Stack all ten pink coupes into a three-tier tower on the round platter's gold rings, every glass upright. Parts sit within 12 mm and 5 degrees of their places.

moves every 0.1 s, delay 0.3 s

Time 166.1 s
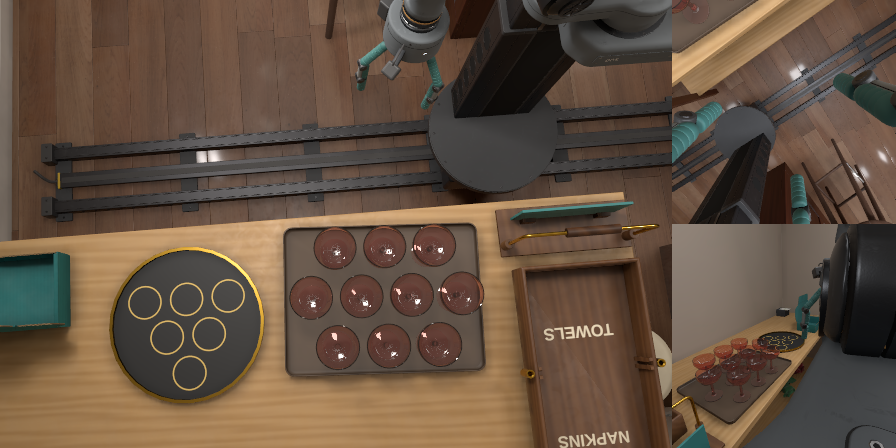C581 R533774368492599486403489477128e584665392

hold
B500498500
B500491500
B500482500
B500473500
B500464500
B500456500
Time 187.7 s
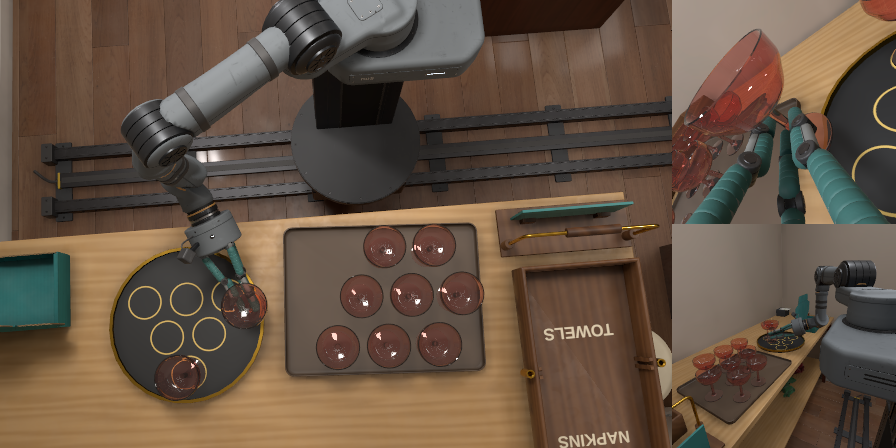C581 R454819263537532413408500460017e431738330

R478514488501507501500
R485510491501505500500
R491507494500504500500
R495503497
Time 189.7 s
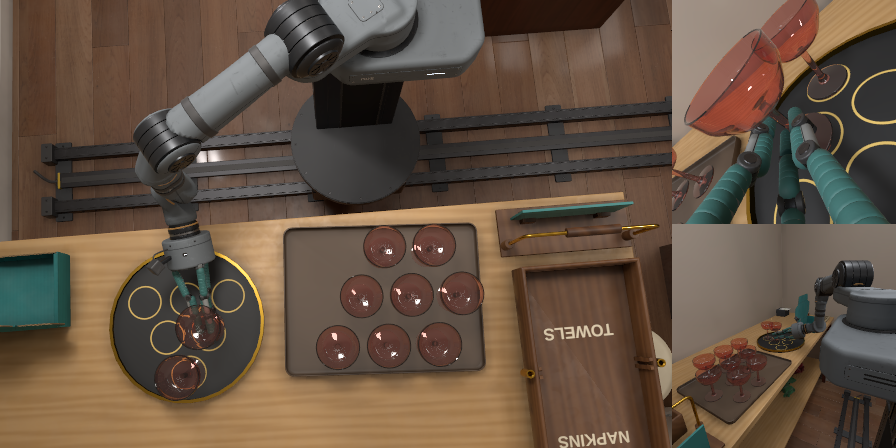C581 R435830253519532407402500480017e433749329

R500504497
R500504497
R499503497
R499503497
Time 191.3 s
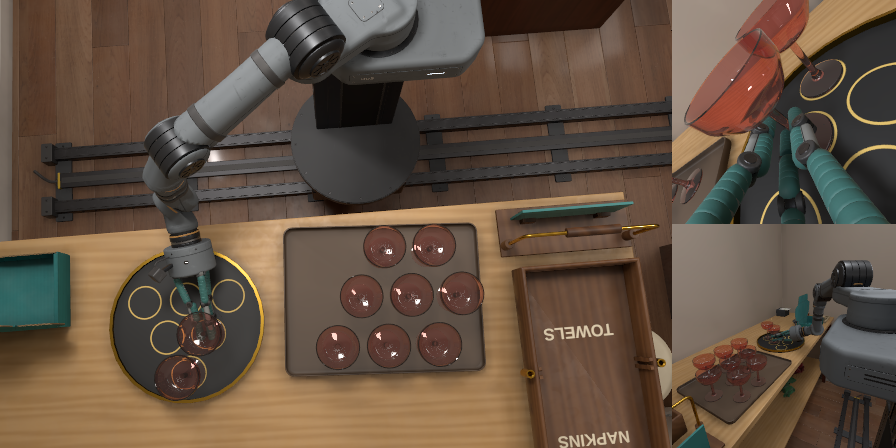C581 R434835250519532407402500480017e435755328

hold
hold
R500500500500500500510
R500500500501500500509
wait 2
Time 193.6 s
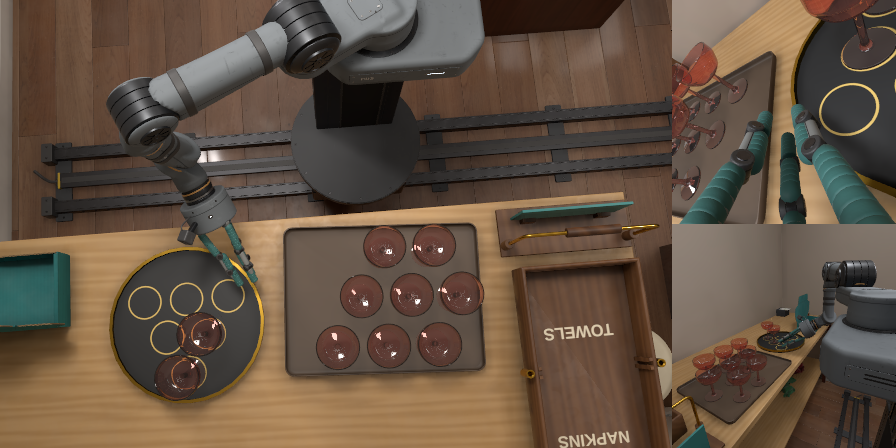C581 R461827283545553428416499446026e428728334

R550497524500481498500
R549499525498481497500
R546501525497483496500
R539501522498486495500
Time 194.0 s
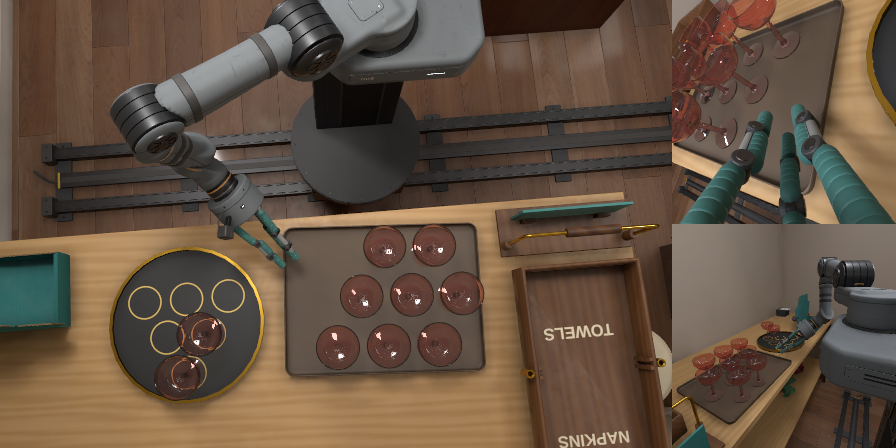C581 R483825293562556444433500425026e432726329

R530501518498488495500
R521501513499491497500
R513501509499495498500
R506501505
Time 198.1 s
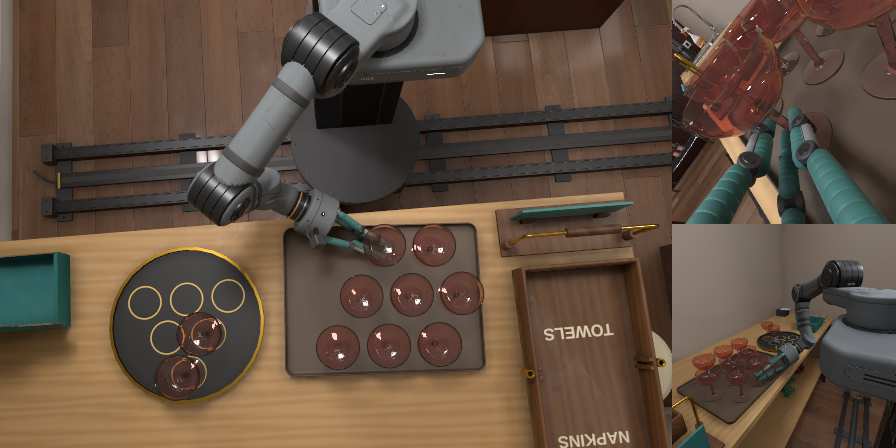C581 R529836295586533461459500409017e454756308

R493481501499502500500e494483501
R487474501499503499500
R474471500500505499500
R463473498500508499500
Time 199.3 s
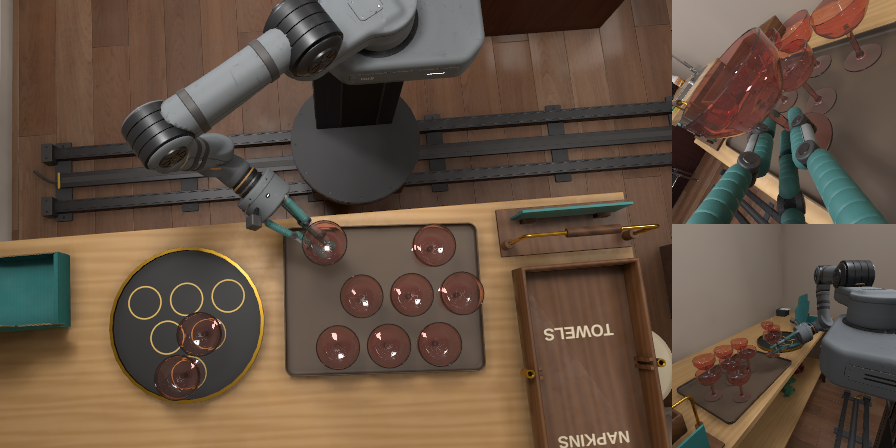C581 R493815293572533439435500424017e428733333

R444496491500514500500
R445497489500514500500
R446499487500514500500
R445501486500515500500
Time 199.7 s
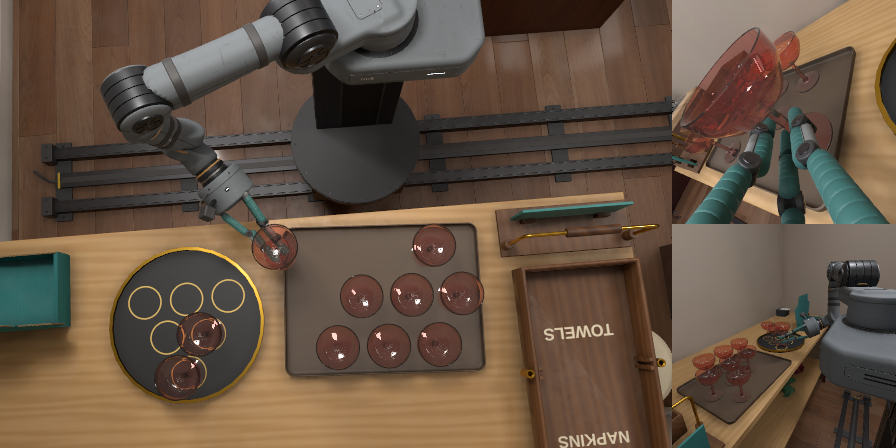C581 R471813291561532427423500436017e423731342

R446503483500515501500
R447504480500516501500
R450506476500516500500
R451510473500516500500
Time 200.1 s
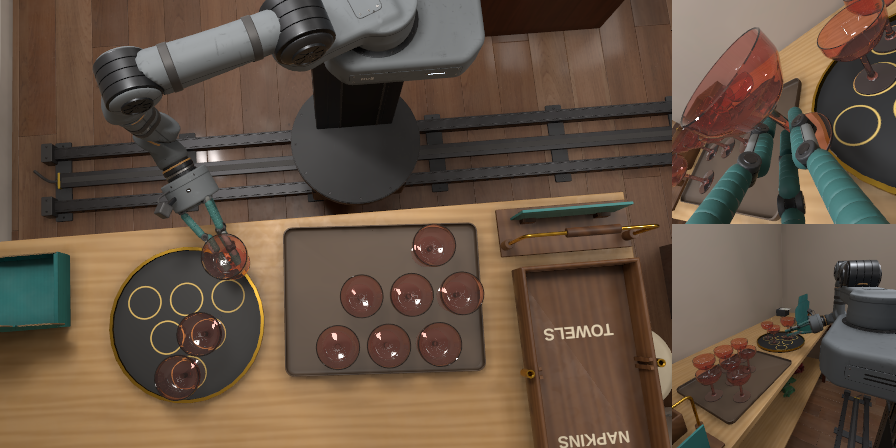C581 R445813285542532415411500455017e420731350

R455513469500516501500
R460516464500516501500
R469519461500515501500
R476520460500514501500
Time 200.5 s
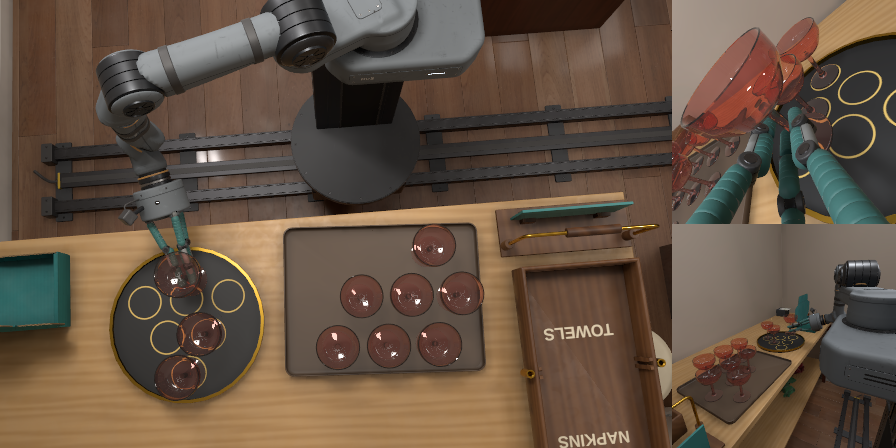C581 R422816275523532408403501476017e421737347

R484519464500512501500
R491517470501509500500
R497512479501507500500
R499508486
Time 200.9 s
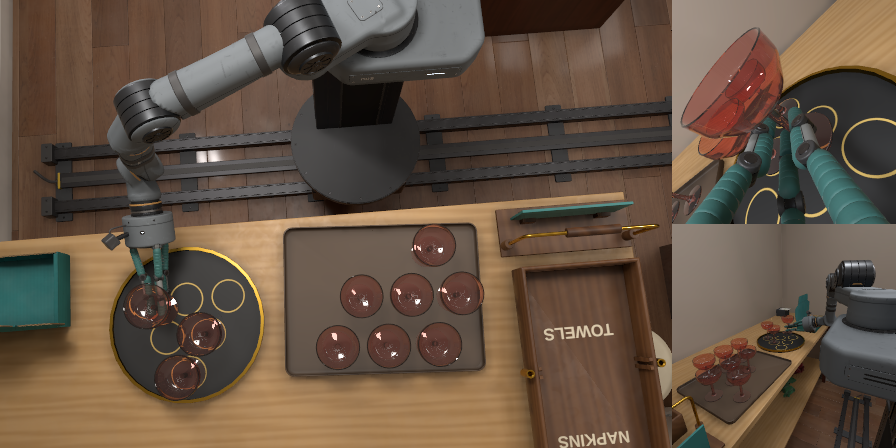C581 R409824259504531405400500496017e427748337

R501504493500502501500
R501501498
hold
hold
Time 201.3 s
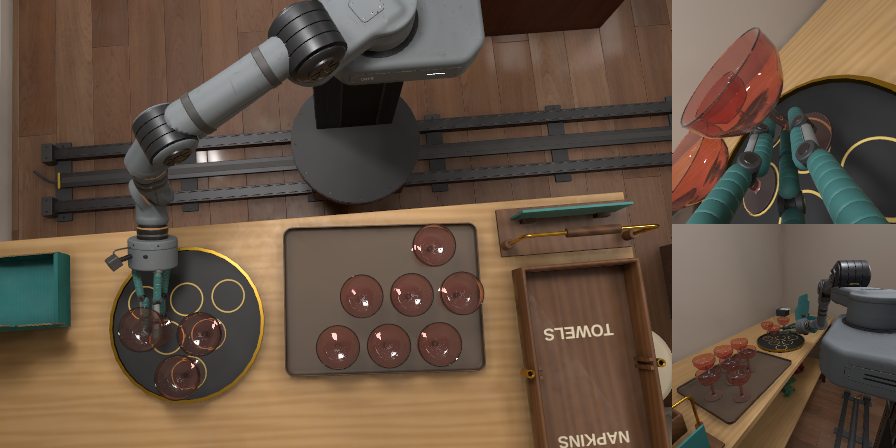C581 R407829251496532405400500504017e432752332

hold
R502501499
R503503498
R503504497
R503504498
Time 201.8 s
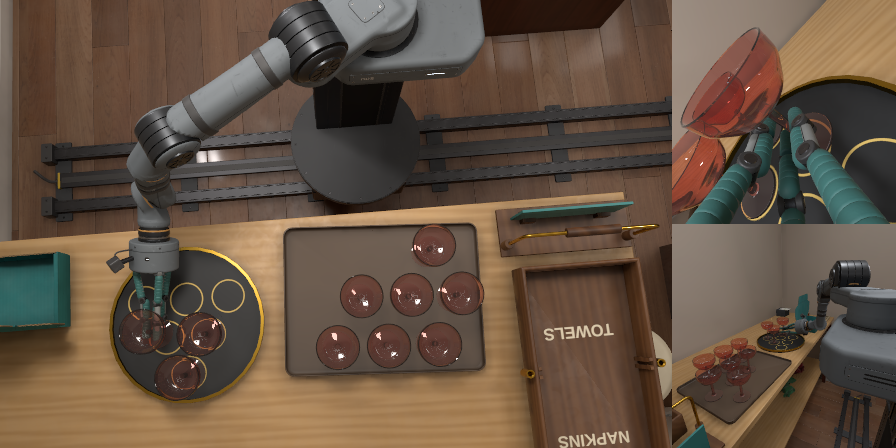C581 R407829250496532405400500505017e432752332

R502503498
R502503498501500500500
R502503498
R503503498
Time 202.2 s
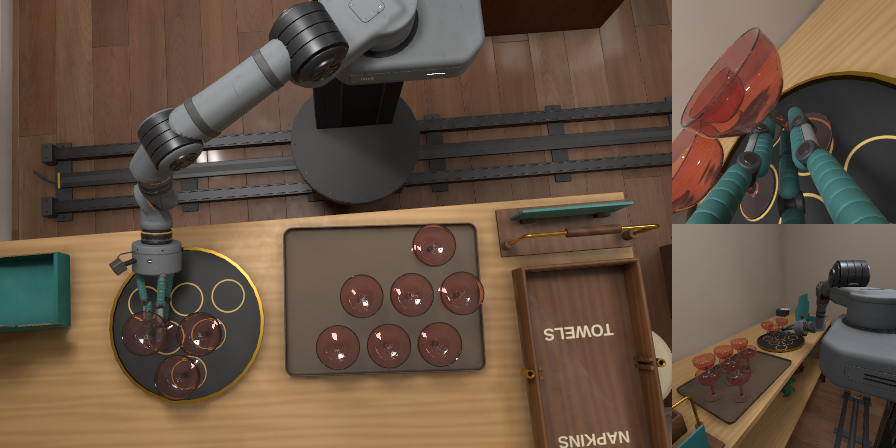C581 R409831250496532405400500504017e433753331

R503504498
R503504498
R502504498
R502504498
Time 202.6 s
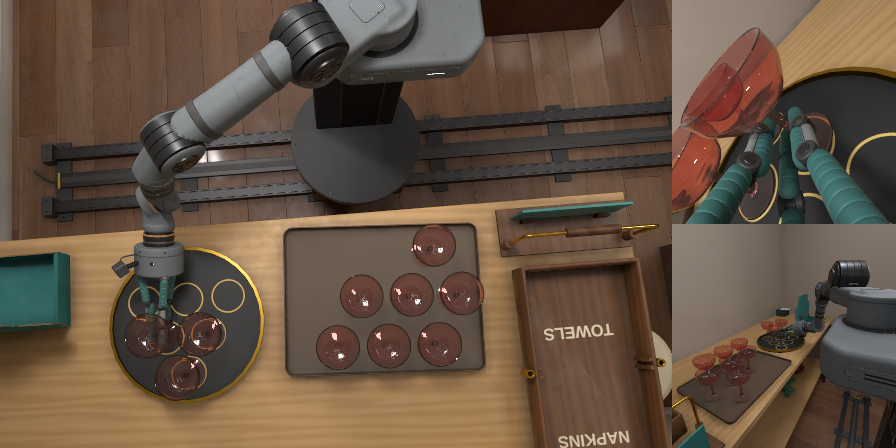C581 R410832249496533406400500504017e433754330

R502503499
R501503500
R500502500
R500502500
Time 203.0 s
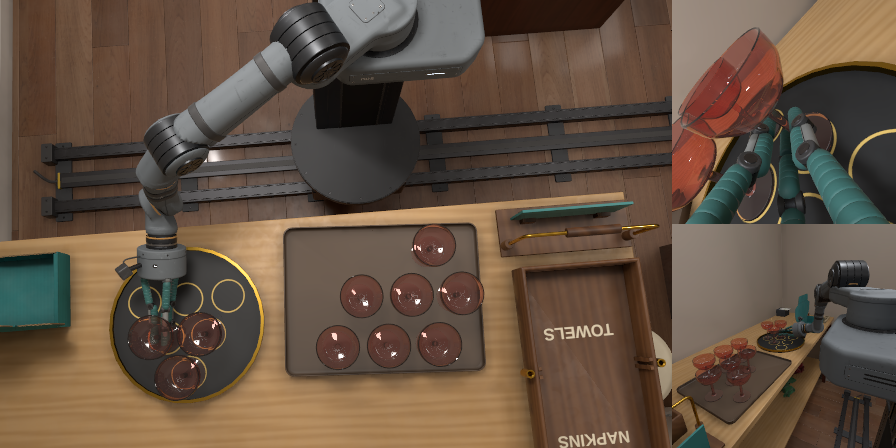C581 R410834248496533406400500504017e435756330

R500501500
R500501500
R500501500
R500502500
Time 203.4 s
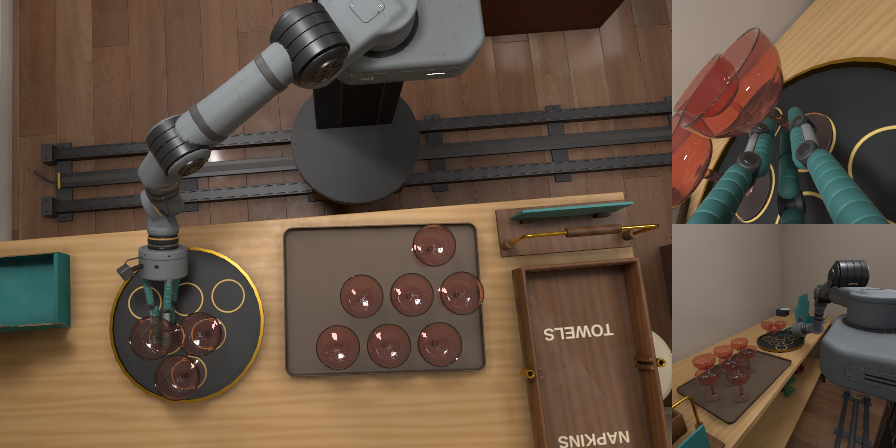C581 R411836248496533406400500504017e435758330

R500500500
hold
hold
hold
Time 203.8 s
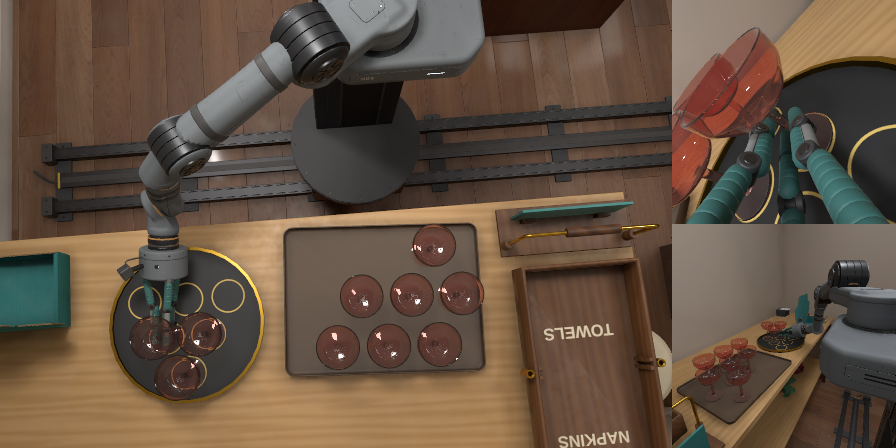C581 R411836247496533406400500504017e435758330

hold
hold
R500500500500500500510
R500500500500500500509
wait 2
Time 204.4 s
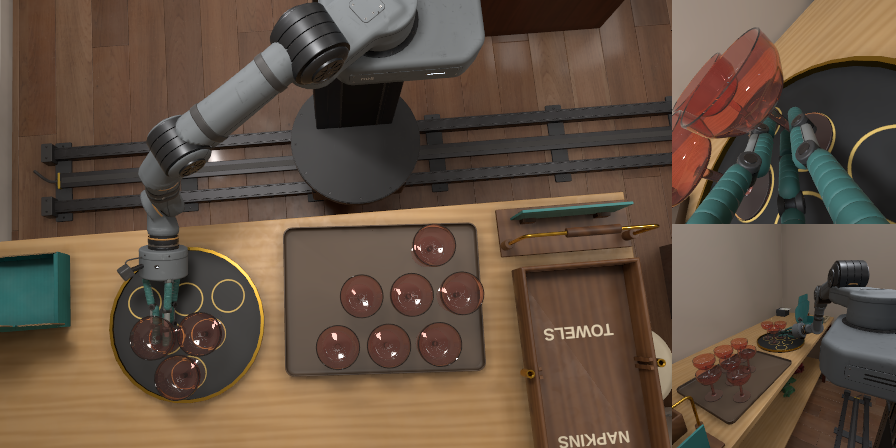C581 R411836247496533406400500504017e435758330

hold
hold
R501499505
R502497511
R502495520500499500500
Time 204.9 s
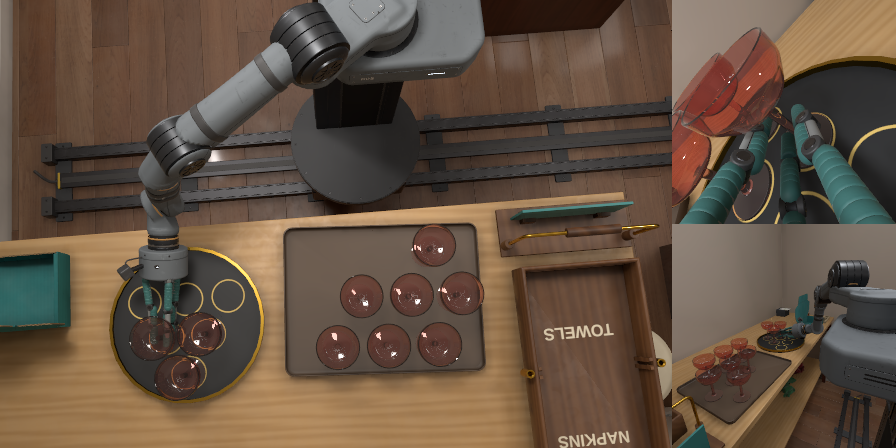C581 R411836247496533406400500504026e435758330

R505494527501498500500
R514493531504495500500
R526492531507491500500
R537492529509487500500
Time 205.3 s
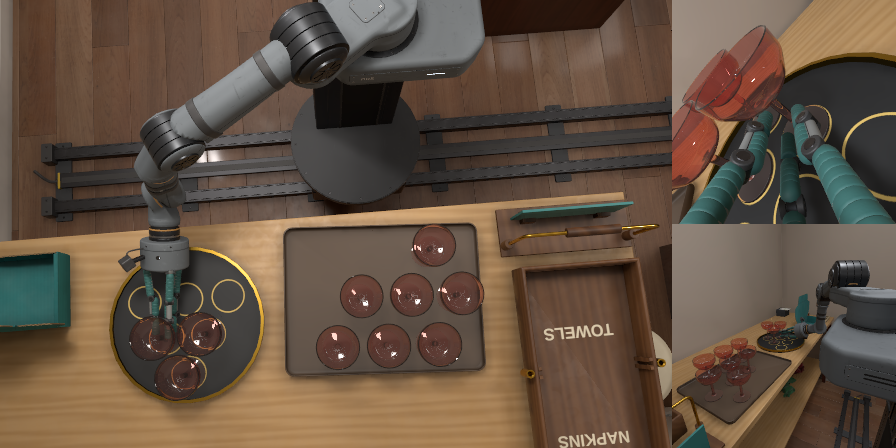C581 R412834255497534406400500503026e431753333

R544493527510484500500
R548493524510483501500
R550493521508482501500
R552493518507481501500
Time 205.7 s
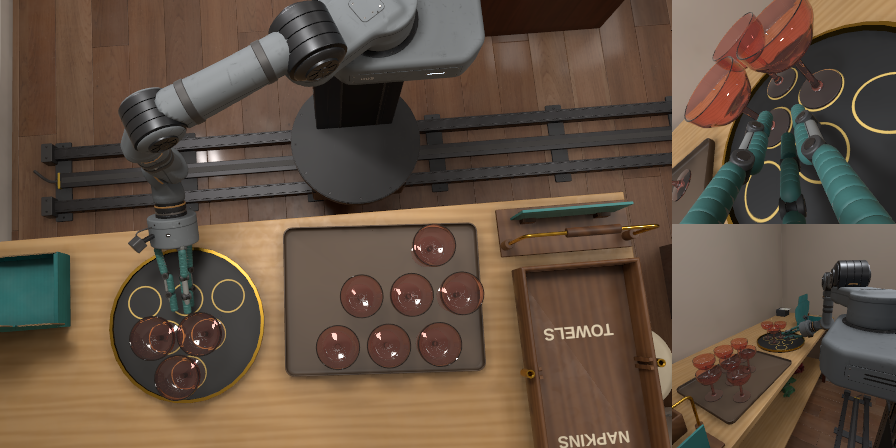C581 R427830268511545411401500487026e427739337

R553494516505480501500
R555495515503479501500
R556495514502480501500
R556496513500481500500
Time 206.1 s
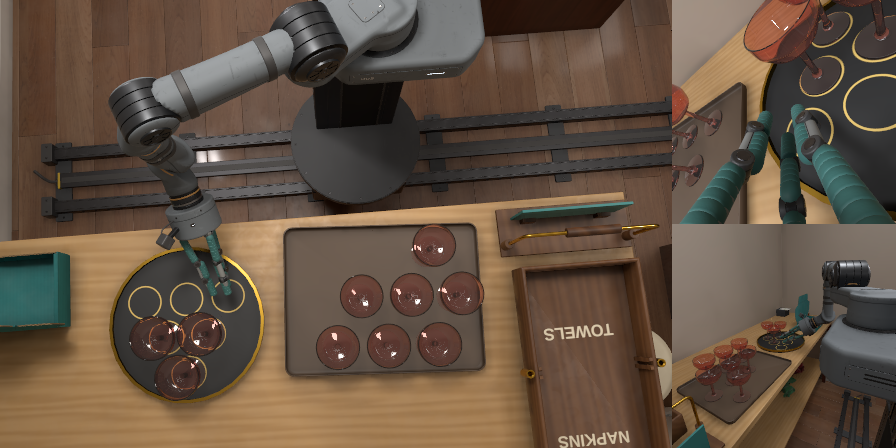C581 R448827276532554422407500462026e429728334

R556498511499481498500
R556500510498482497500
R555500509497483496500
R548500508496486496500
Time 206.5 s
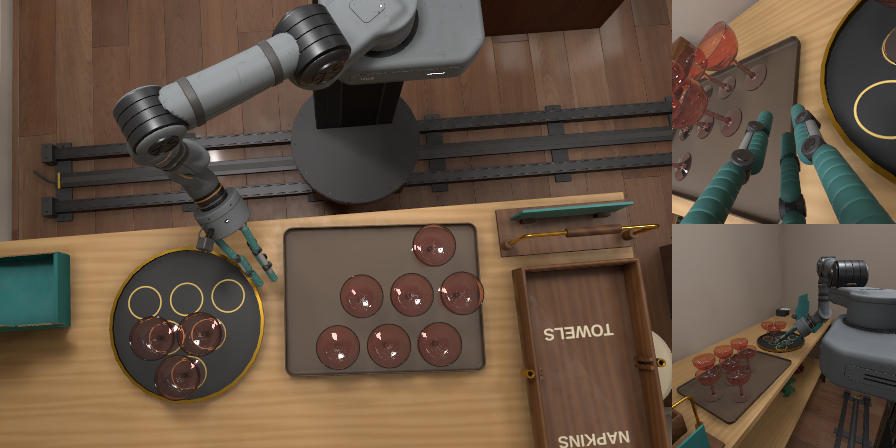C581 R472825281552555434422500438026e433726328

R539501506497489496500
R527501504498492497500
R517501502498495498500
R508501501
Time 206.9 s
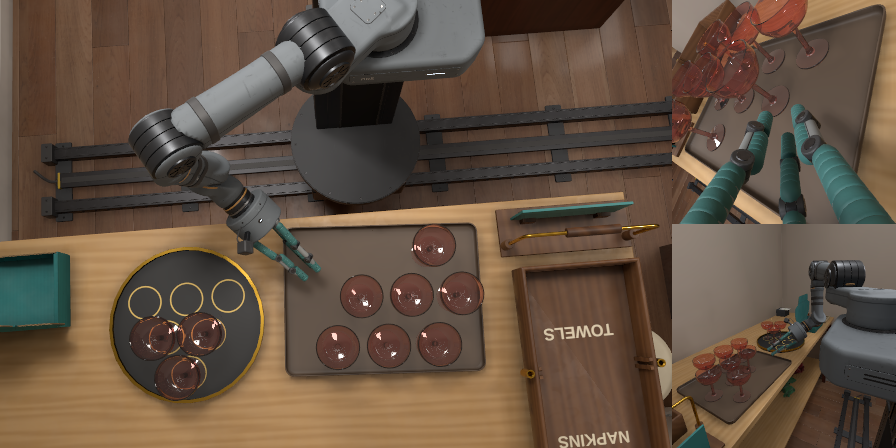C581 R493825284567549444436500423026e438731321

hold
hold
hold
hold
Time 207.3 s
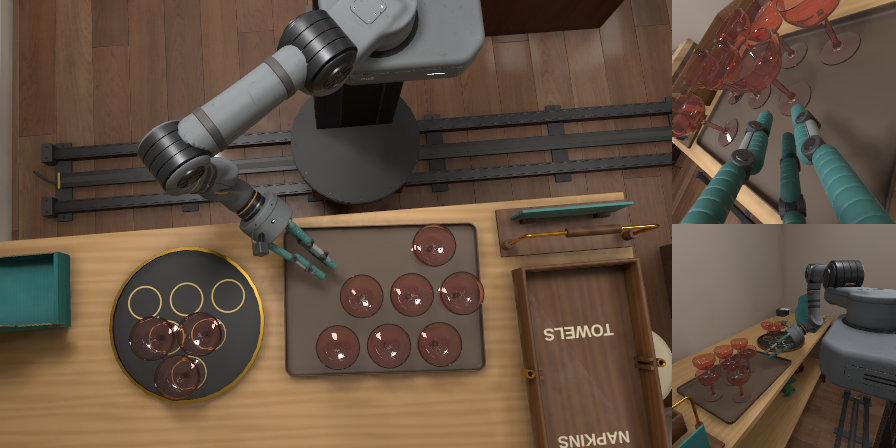C581 R498826285571547447440500420026e440733319

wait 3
R502502498499500499500
R506505495498499497500
R514510489497499495500
R520514484495500493500
R526515481495500494500
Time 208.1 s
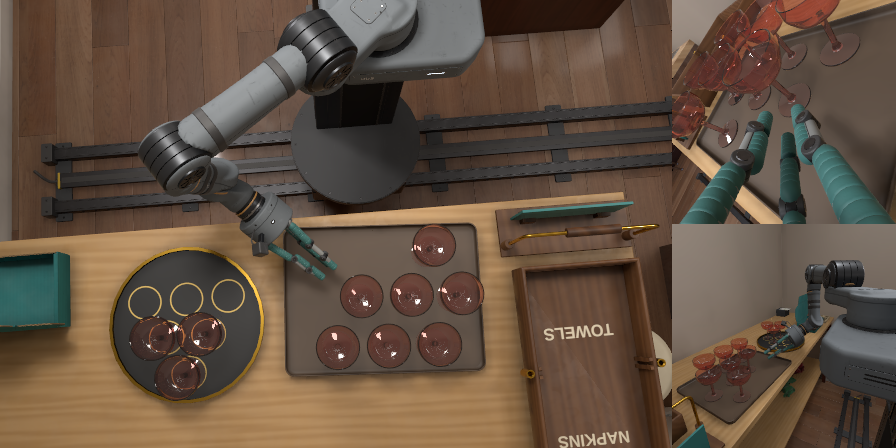C581 R499827284572544446440500420026e440736318

R528514479496501495500
R526511481
R521507485499501499500
R514504489
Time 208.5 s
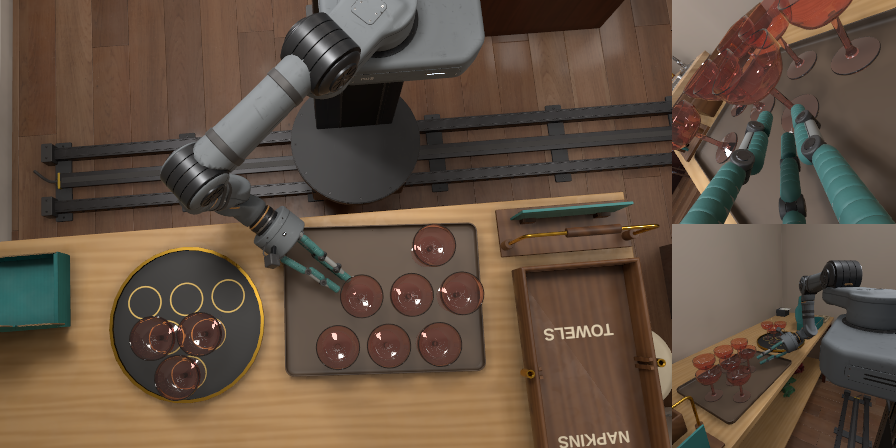C581 R509833276576534444440500420026e448749311

R510503493
R507502495
R505501496
hold
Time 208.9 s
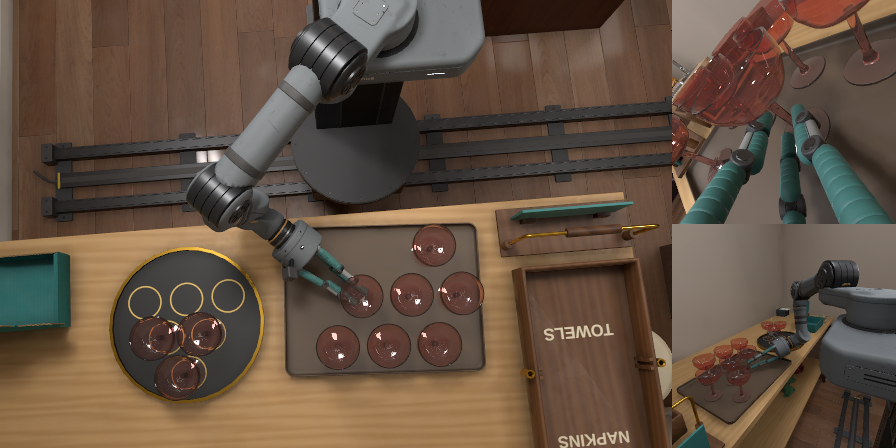C581 R515835271576533443440500420026e454752307

hold
R500500500500500500474
hold
hold
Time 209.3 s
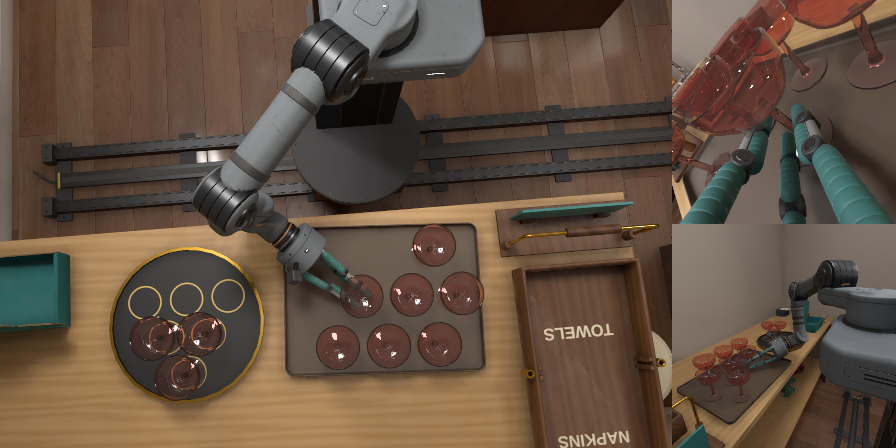C581 R517835269576533443440500420026e457753305

hold
hold
hold
hold
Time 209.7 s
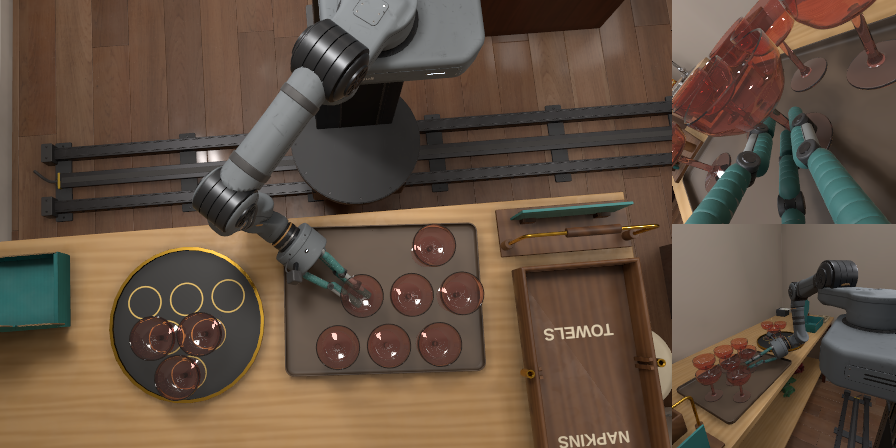C581 R517835269576533443440500420018e457753305

hold
hold
hold
hold
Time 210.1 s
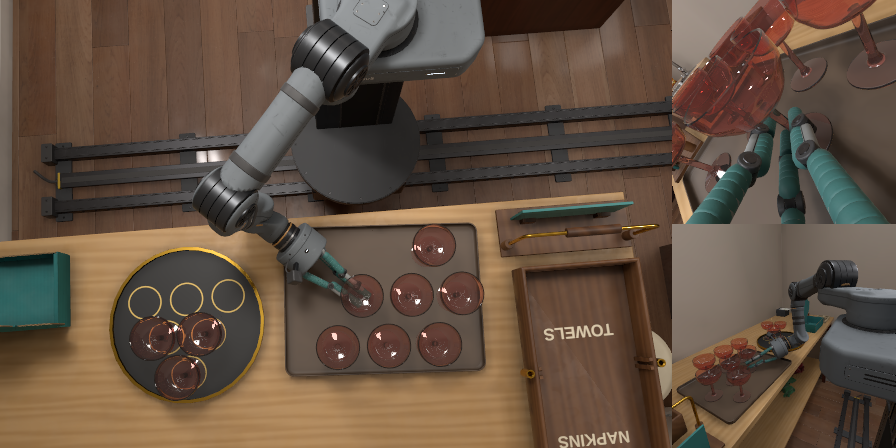C581 R517835269576533443440500420017e457753305

hold
R499496501
R498490503
R494482505
R489476508500501500500
R479473512500502500500
R470473514499504499500
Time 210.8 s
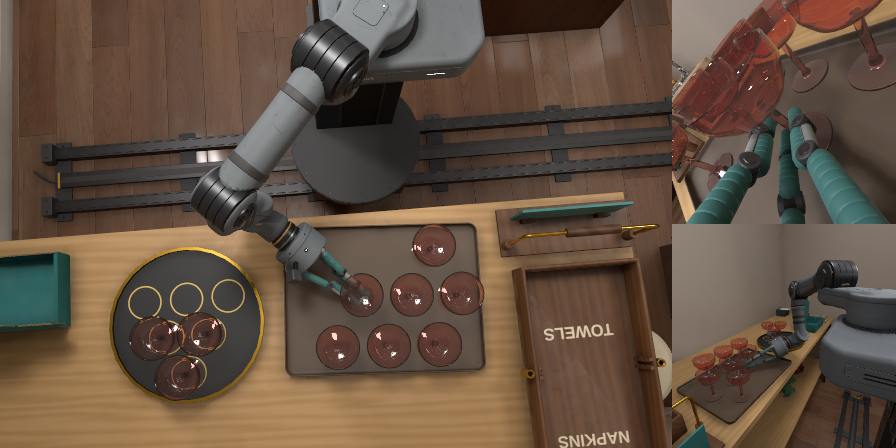C581 R516833270575533443440500420017e455749305

R461477513499507499500
R454483511499509499500
R450490509500510499500
R448495506500512500500
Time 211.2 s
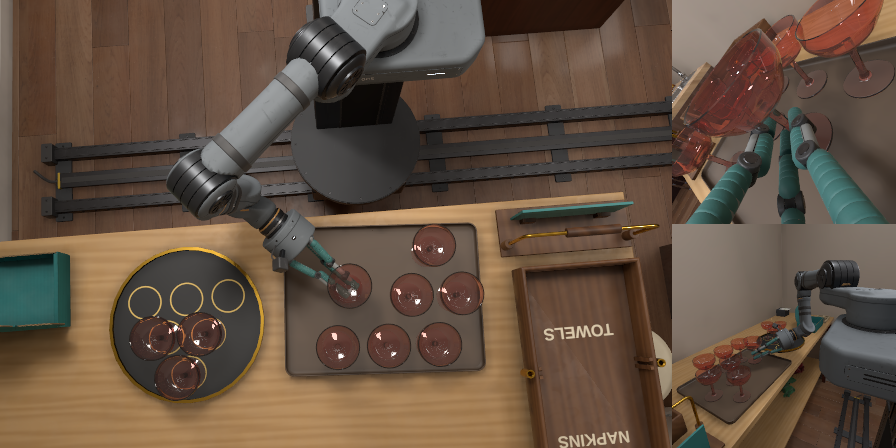C581 R506822275572533439435500424017e444738314

R447500503500513500500
R447504500500513500500
R448508498500512500500
R448511497500512500500
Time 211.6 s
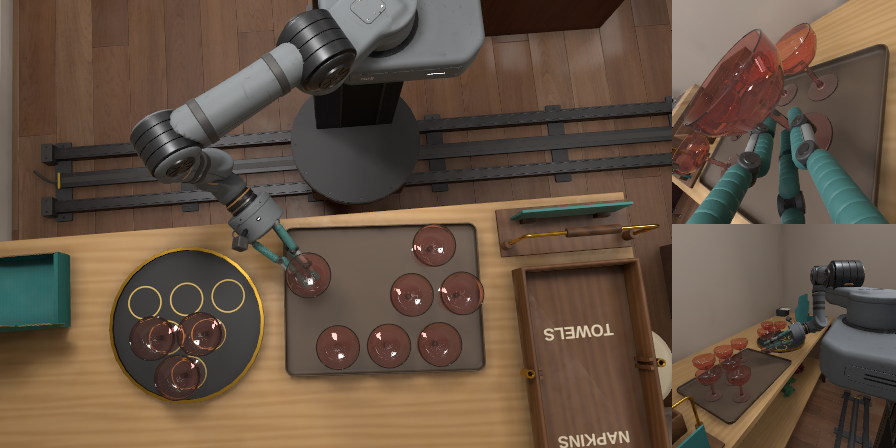C581 R487818279563533429425500433017e434735326

R451513496500512500500
R455514495500512501500
R463514494500510501500
R471513495500507500500
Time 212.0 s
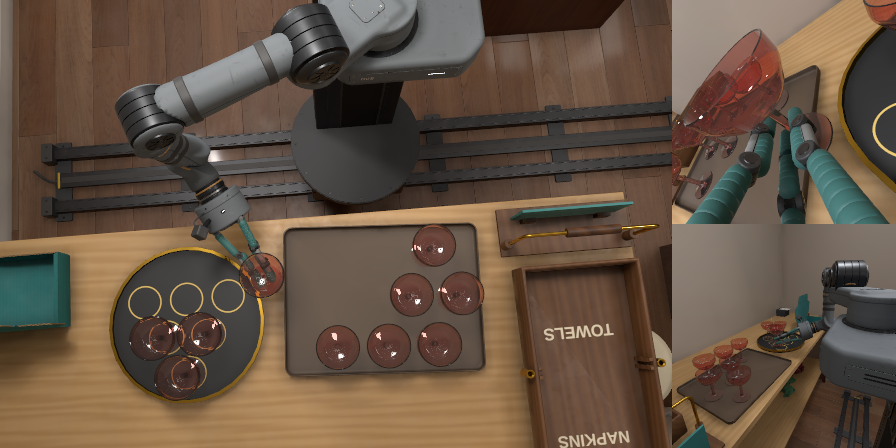C581 R462822278548532418414500450017e426740339

R480510496500505500500
R488506497
R495503499501502501500
hold
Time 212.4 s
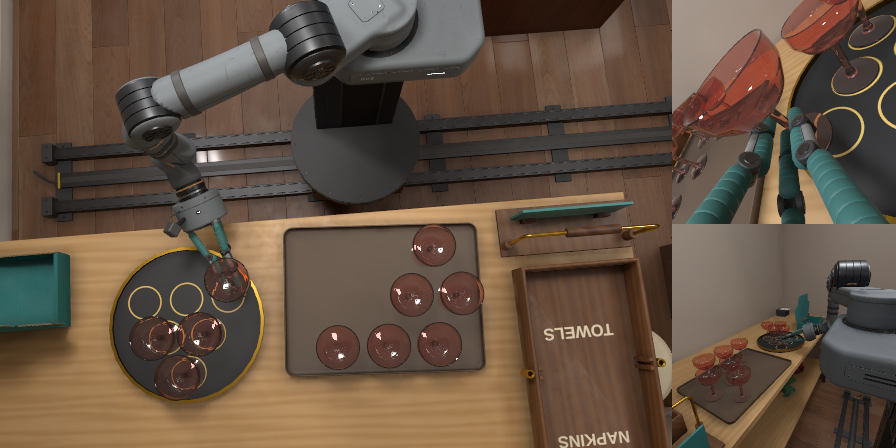C581 R447828276537532413408500461017e425746342

hold
R500500500
hold
R500500499
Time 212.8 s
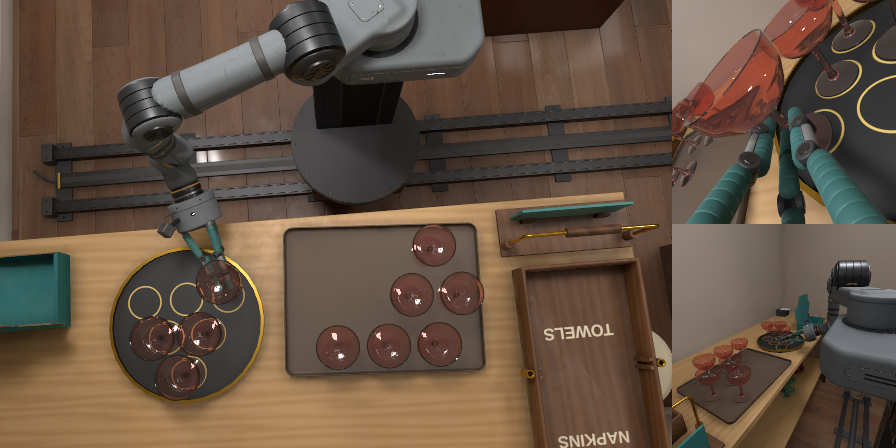C581 R445829276535533412407500463017e425746342

R500502498499500500500
R501503497
R500503496
R500503496
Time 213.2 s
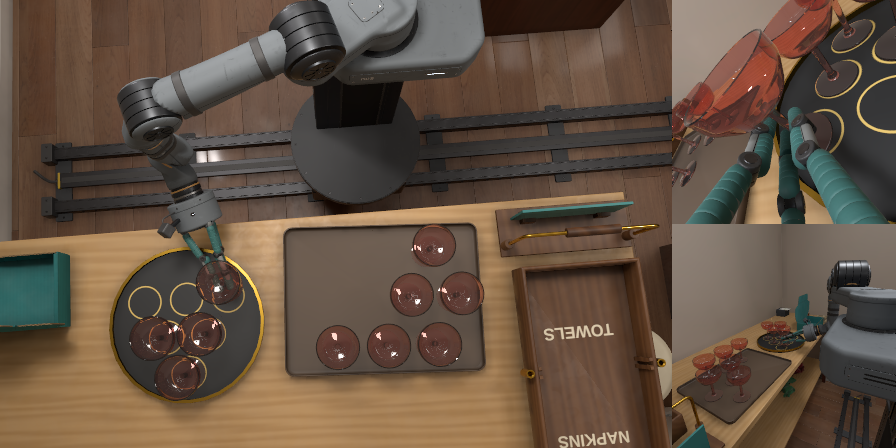C581 R445829276535533412407500463017e425746342

R501504497
R500504497
R500503496
R500503496
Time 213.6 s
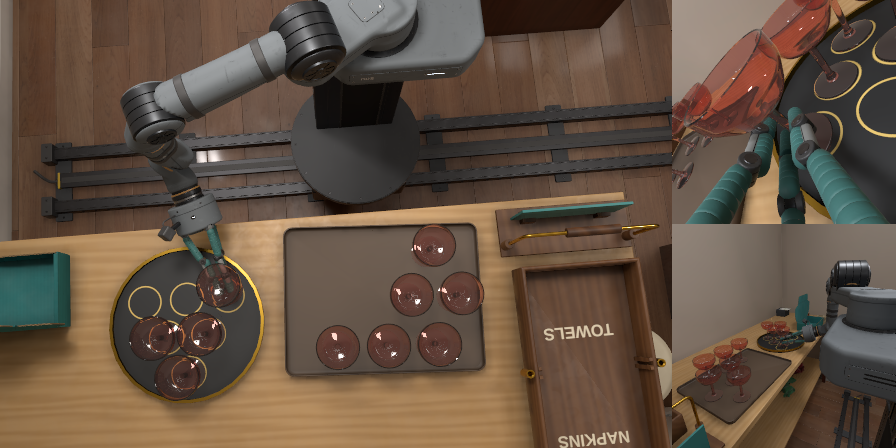C581 R445831274535532412407500463017e426749341

R500504497
R500504497
R500503497
R500503498
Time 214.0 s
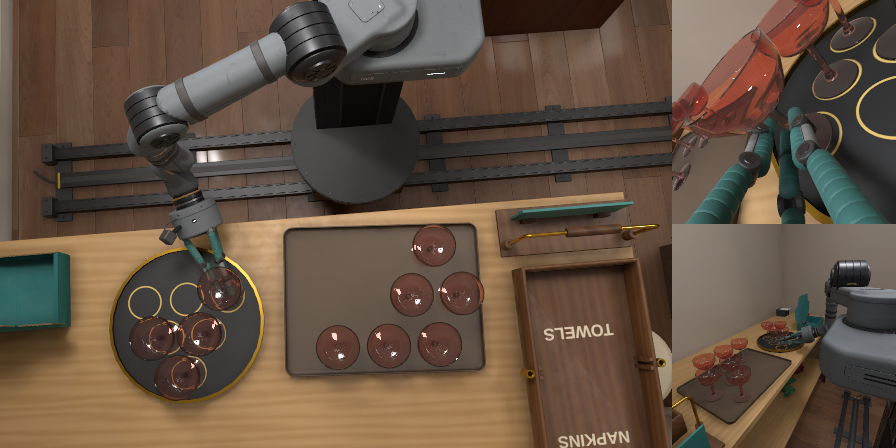C581 R445833272535533412407500463016e427750340

R500503499
R500503499
R500502500
R500502500
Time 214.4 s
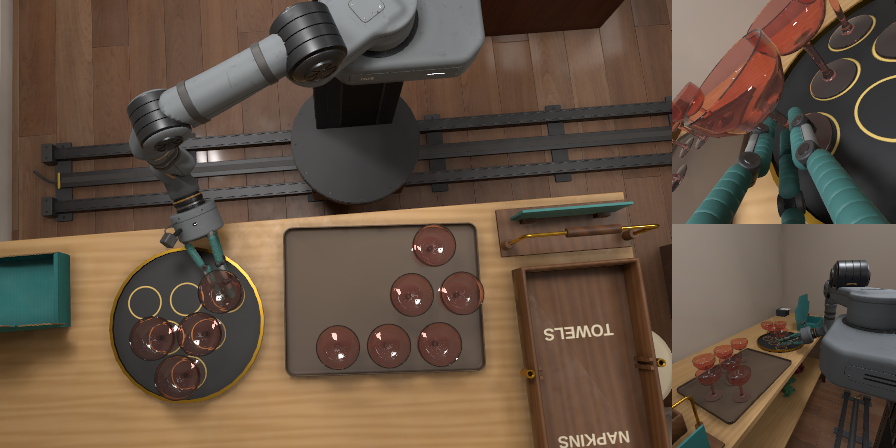C581 R445834271535533412407500463016e428752339

hold
R500500500
hold
hold
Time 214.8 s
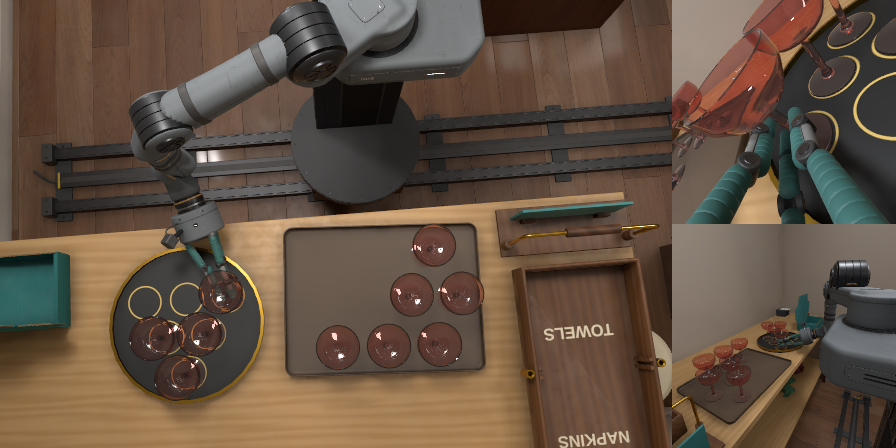C581 R445835271535532412407500463016e428753339

hold
hold
hold
R500500500500499500510
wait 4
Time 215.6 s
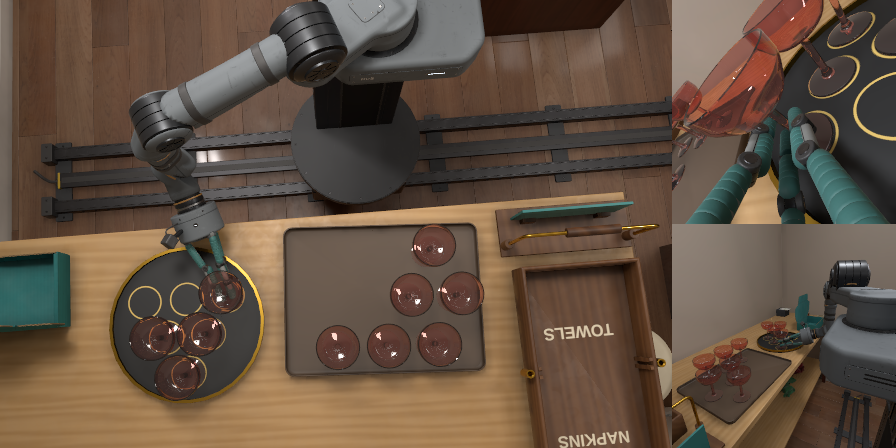C581 R445835271536533413407500462016e428753339

hold
hold
hold
hold
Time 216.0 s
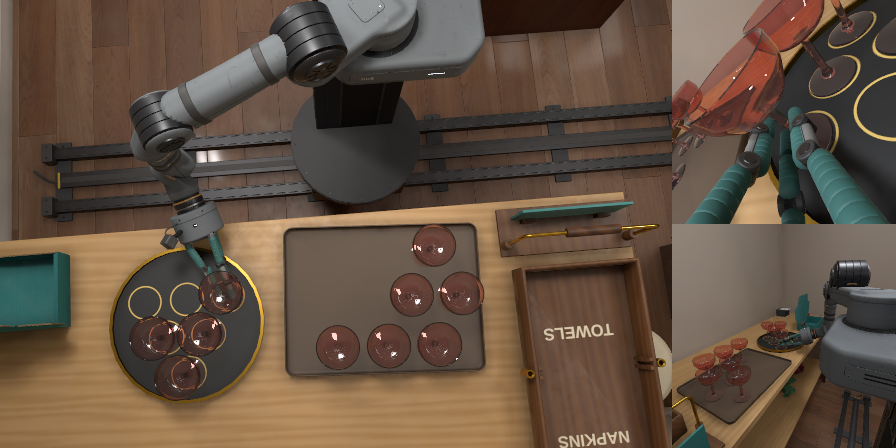C581 R445835271536533412407500462019e428753339

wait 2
R499499504
R497497510
R493495517
R492494522
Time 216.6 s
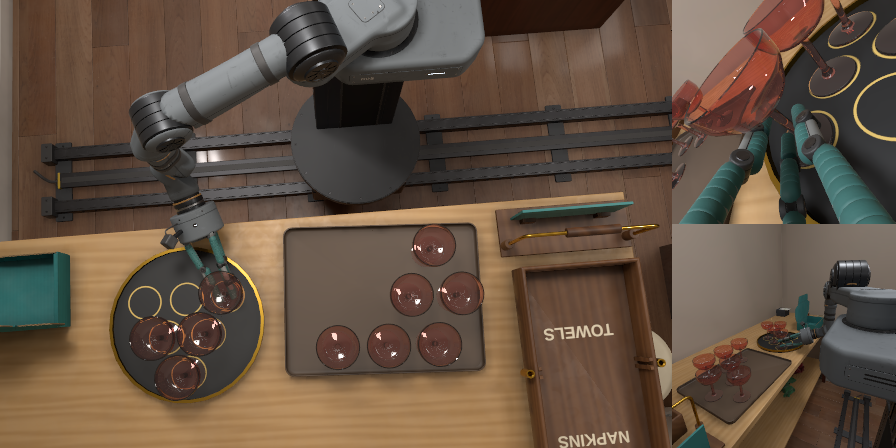C581 R445835271536533412407500462027e428753339

R497493523503499501500
R505492520506497502500
R515490516509495504500
R524489513510492505500
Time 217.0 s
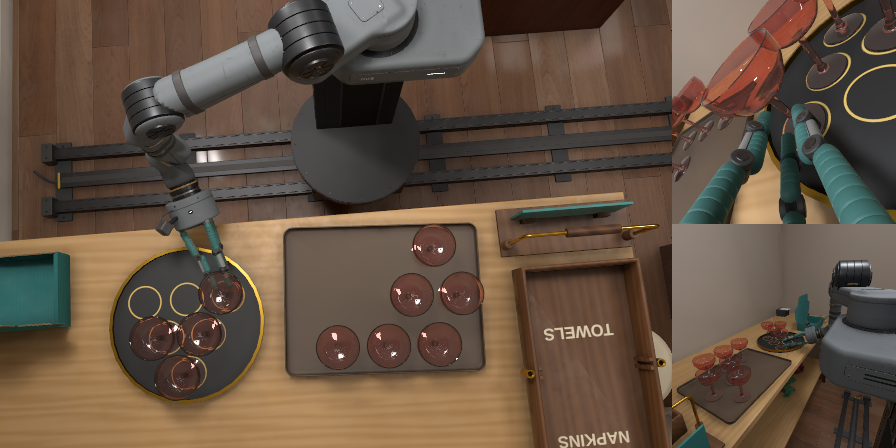C581 R442833279535533413407500462027e425751345

R532488510510490505500
R537488508508489504500
R540490499505490503500
R541494489502491501500
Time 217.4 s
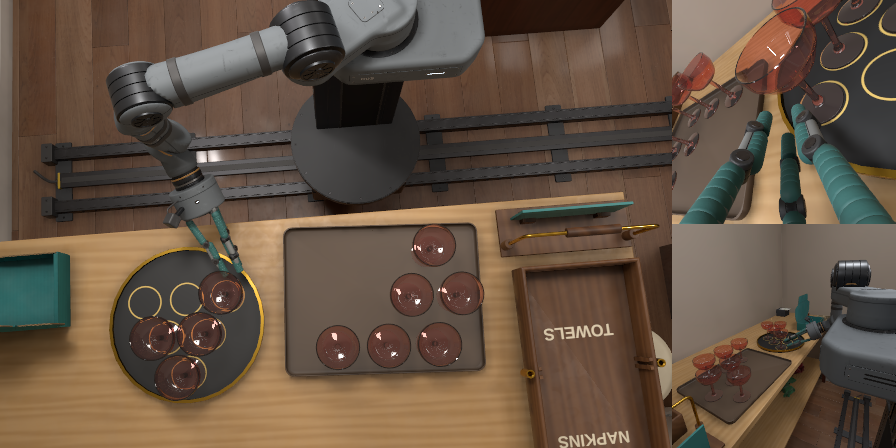C581 R452828286541548422412499453027e424733344

R543497479500493499500
R543500472499494498500
R540501468498496498500
R536502467497497498500
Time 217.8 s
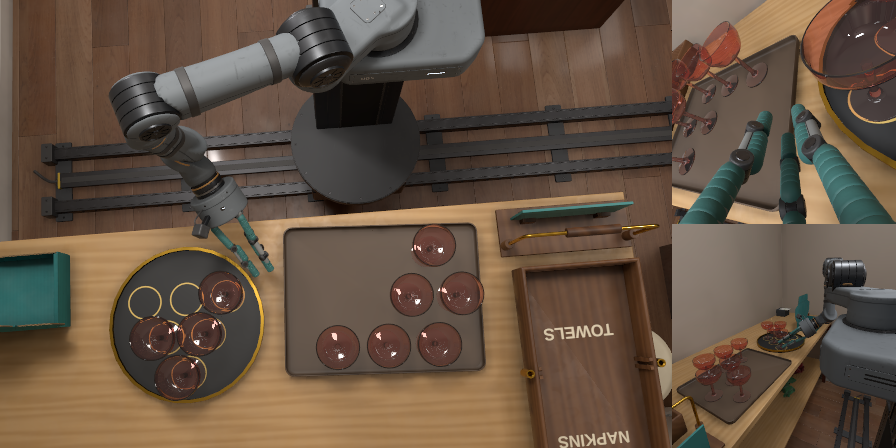C581 R469824282549552430418500443027e431727332

R530502471497498498500
R524502476498499498500
R516501483498500499500
R510501489
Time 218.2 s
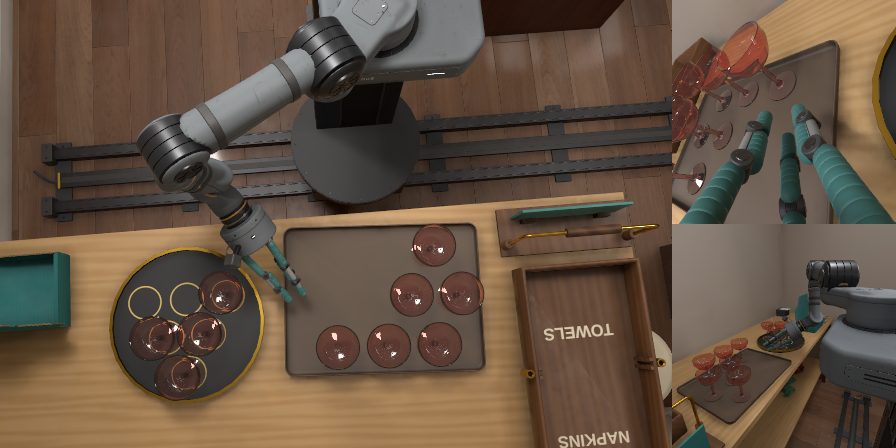C581 R485825269554549431421500438027e443730317

R504500495
hold
hold
hold
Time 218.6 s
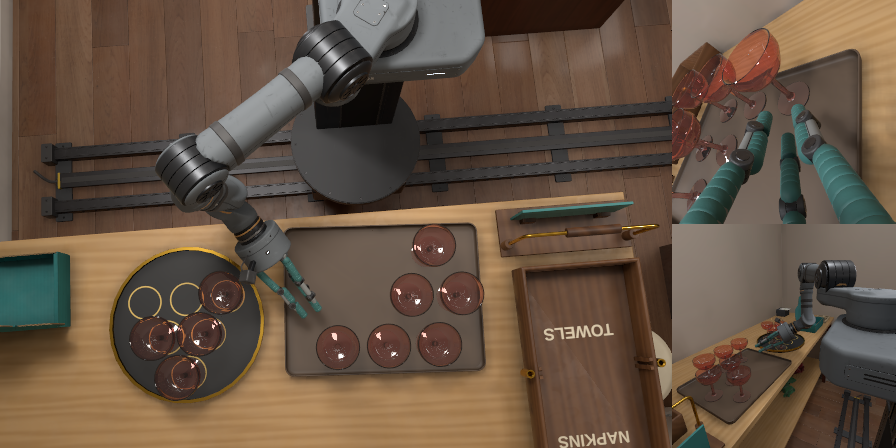C581 R490826263554547431421500438027e447732312

R502503498498500498500
R506506494497500497500
R510510487495500496500
R516514480493500495500
R521515475493500495500
